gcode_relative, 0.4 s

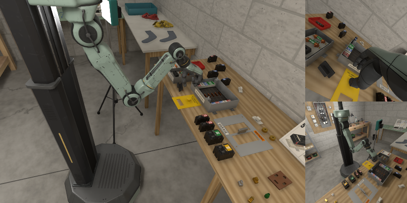R 578 184 106, 0 0 -100, 96 27 0, 43, tips 19 25 149, 31 88 150, 8 86 150, -13 48 80. Base. Camera 341 -741 735, 1 76 -65, 100 2 4

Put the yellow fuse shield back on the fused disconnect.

G91 G1 X3.0 Y-35.0 Z-28.3 A-0.3 B-0.3 C1.0 S37.3
M100 (thumb) 0.0 -0.9 0.0
M100 (index) 0.0 -1.0 0.0
M100 (middle) 0.0 0.3 1.0
M100 (ring) 0.0 -1.0 -0.1
